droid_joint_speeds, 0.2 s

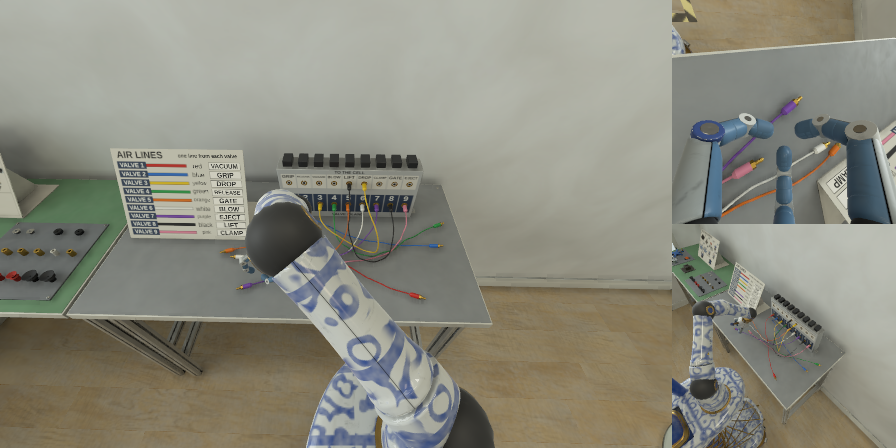R joints -55 51 -36 96 -106 -63 112, 445 376 912, -18 51 -84, 69 68 26, 27, tips 0 -21 133, 18 11 133, -19 11 133. Torso joints 571. Base. Head 0 48. Camera 19 150 1594, 67 0 -74, 0 -100 0

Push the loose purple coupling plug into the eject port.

[-0.08, 0.14, 0.11, -0.10, 0.12, 0.13, 0.06, 0.81, 0.000, 0.000, 0.000, 0.000, 0.000, 0.000, 0.000, 0.000, 0.000, 0.000, 0.000, 0.000, 0.00, 0.00, 0.00]
